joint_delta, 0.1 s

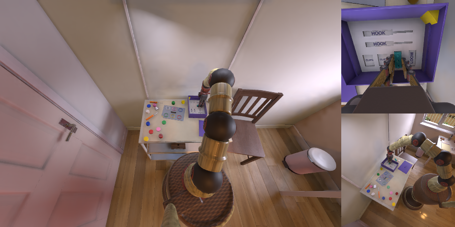R joints 35 44 26 68 0 42 -100, 600 -400 44, 1 0 -100, 91 -42 1, 22. Torso joints 230. Base. Camera 45 158 951, 52 -22 -83, -38 -92 0

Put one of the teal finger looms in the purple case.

R500501499499500502500515 B500500500
